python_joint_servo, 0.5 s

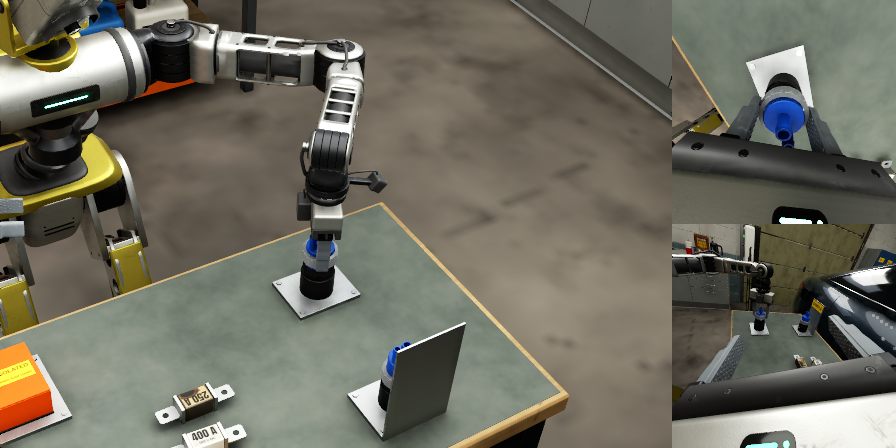R joints 32 40 13 118 -68 76 -49, 403 -189 304, 33 94 -7, 87 -27 42, 110. L joints 93 55 -85 94 -88 97 102, 471 285 95, 0 0 -100, 88 -47 0, 58. Torso joints 363. Base. Camera 1586 -510 1349, -61 45 -66, 53 84 8
right.servo_j([0.551, 0.704, 0.223, 2.066, -1.188, 1.324, -0.858])
right.gripper.move(0.110)
left.servo_j([1.621, 0.955, -1.486, 1.648, -1.533, 1.689, 1.775])
left.gripper.move(0.058)
torso.move(0.363)
base.move(0.000, 0.000, 0.000)

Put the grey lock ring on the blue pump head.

right.servo_j([0.551, 0.704, 0.222, 2.065, -1.188, 1.323, -0.858])
left.servo_j([1.594, 0.956, -1.483, 1.652, -1.550, 1.672, 1.431])
left.gripper.move(0.048)
